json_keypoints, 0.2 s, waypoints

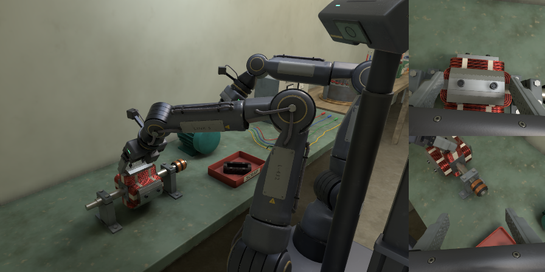R 439 -55 247, 35 51 -78, 83 -56 0, 80. L 513 206 160, 60 0 -80, 0 -100 0, 94. Base. Camera -178 607 599, 65 -64 -41, -70 -71 1
{"right": {"points": [397.4, -117.0, 340.8, 397.8, -26.9, 246.9, 480.7, -83.6, 246.6]}, "left": {"points": [440.7, 206.2, 255.3, 513.2, 149.1, 159.8, 513.3, 262.9, 159.6]}, "base": [0.0, 0.0, 0.000]}

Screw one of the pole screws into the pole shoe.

{"right": {"points": [397.4, -116.9, 340.8, 397.8, -26.8, 246.9, 480.7, -83.5, 246.5]}, "left": {"points": [440.3, 205.6, 262.6, 512.8, 148.5, 167.1, 512.9, 262.3, 166.9]}, "base": [0.0, -0.1, 0.000]}
